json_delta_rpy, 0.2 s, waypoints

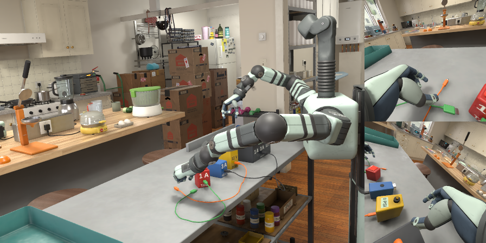R 454 -300 230, -4 36 -93, 100 8 -1, 29, tips 12 11 104, 13 68 106, 5 37 62, -9 34 56. L 607 166 78, 15 -62 -77, -97 -23 0, 23, tips 12 -15 105, 13 -64 105, 5 -37 62, -8 -34 55. Base. Camera 303 1437 573, 22 -96 -20, -98 -21 -7

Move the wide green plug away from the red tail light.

{"right": {"position": {"x": 0.2, "y": -0.4, "z": -0.2}, "thumb": {"thumb_x": 0.6, "thumb_y": 0.0, "thumb_z": 0.2}, "index": {"index_x": 0.0, "index_y": 0.2, "index_z": 0.0}, "middle": {"middle_x": 0.0, "middle_y": 0.0, "middle_z": 0.1}, "ring": {"ring_x": 0.0, "ring_y": 0.0, "ring_z": 0.1}}, "left": {"position": {"x": -1.3, "y": 2.0, "z": -2.7}, "rotation": {"roll": -0.1, "pitch": -0.4, "yaw": -9.5}, "index": {"index_x": -0.8, "index_y": 0.4, "index_z": 0.0}, "middle": {"middle_x": 0.0, "middle_y": -0.1, "middle_z": 0.1}, "ring": {"ring_x": 0.0, "ring_y": 0.0, "ring_z": 0.1}}, "base": {"forward": 0.0, "left": -0.1, "turn_left": 0.0}}
